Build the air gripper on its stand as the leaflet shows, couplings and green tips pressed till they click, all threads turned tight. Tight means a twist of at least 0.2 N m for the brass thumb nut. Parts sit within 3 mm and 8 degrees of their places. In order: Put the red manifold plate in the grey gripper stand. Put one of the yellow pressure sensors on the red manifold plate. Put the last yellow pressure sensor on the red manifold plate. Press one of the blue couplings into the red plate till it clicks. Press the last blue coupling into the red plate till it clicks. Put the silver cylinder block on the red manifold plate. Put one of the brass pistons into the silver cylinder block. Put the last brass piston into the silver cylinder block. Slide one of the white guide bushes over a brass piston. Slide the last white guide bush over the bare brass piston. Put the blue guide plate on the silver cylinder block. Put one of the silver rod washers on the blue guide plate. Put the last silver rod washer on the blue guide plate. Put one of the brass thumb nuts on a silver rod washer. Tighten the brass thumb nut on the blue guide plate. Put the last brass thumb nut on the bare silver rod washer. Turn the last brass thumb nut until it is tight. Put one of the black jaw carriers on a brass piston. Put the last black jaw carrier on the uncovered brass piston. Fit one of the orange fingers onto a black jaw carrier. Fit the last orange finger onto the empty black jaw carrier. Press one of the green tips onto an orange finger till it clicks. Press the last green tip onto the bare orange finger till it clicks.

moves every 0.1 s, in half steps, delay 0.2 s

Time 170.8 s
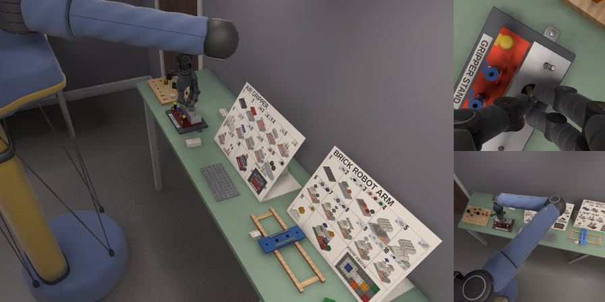C540 R459727609503599514563487577000t500490677i515514679m485506676e491601503

Rt500497500i500504500m500504500
Rt500496500i500504500m500505501
Rt500492500i500506499m500507501
Ri500503499m500507501
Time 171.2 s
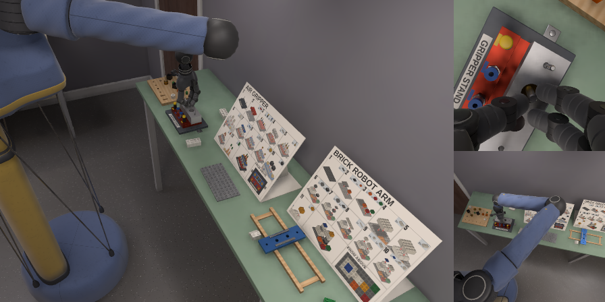C540 R459727609503599514563487577004t500487677i515518679m485510676e491601503

Ri500499499m500506501
Rt500496500m500504501
R496494499
R496480499
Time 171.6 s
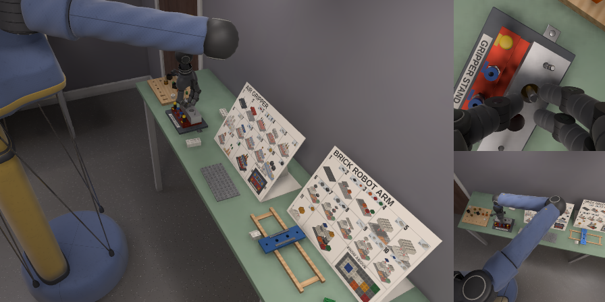C540 R459727609503599514563487577014t500481676i515519678m485517677e491601503

R496462505
R485458526t500501500
R470466551497500500500e501484564
R456474582496500499500
